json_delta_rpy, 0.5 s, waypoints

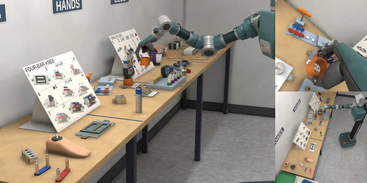R 665 -291 957, -1 0 -100, 92 -39 0, 47, tips 15 15 124, 24 77 125, 6 78 125, -10 42 56, -22 42 51. Base. Camera 881 2037 1408, -7 -96 -26, -100 7 0

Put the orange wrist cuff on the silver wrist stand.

{"arm": {"position": {"x": 16.7, "y": 89.0, "z": -45.0}, "rotation": {"roll": 0.4, "pitch": -0.4, "yaw": -0.3}, "grip": 0.34, "thumb": {"thumb_x": 1.0, "thumb_y": 17.5, "thumb_z": -2.5}, "index": {"index_x": -1.0, "index_y": -9.1, "index_z": -1.2}, "middle": {"middle_x": 0.0, "middle_y": -8.2, "middle_z": -1.7}, "ring": {"ring_x": -0.2, "ring_y": 0.3, "ring_z": -0.3}, "little": {"little_x": 0.7, "little_y": -1.0, "little_z": 0.9}}, "base": {"forward": -0.1, "left": 0.0, "turn_left": 0.0}}
